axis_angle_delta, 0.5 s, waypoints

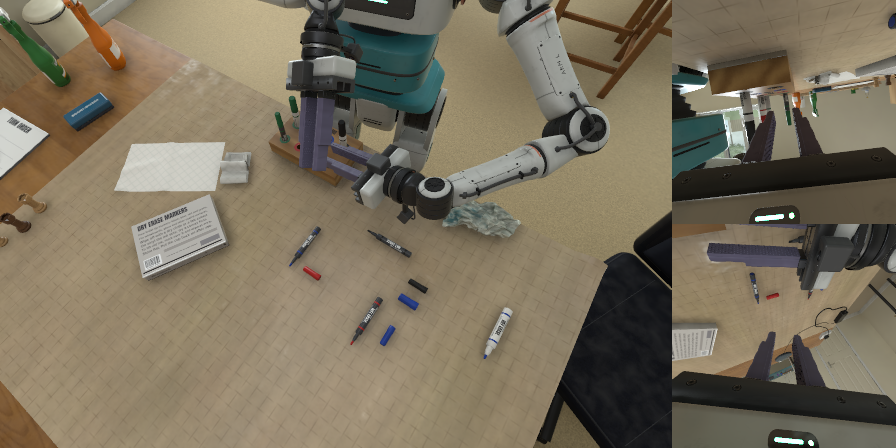R 478 30 1089, 74 16 -65, 25 84 49, 29. L 372 10 967, -28 -92 -27, 96 -29 0, 29. Camera 787 239 1598, -38 -22 -90, -38 92 -7

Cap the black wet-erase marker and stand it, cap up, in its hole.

right position: -1.1 7.5 0.0; rotation: 0.00 0.00 1.00 9.2
left position: -0.7 5.9 0.0; rotation: 0.00 0.00 1.00 9.1
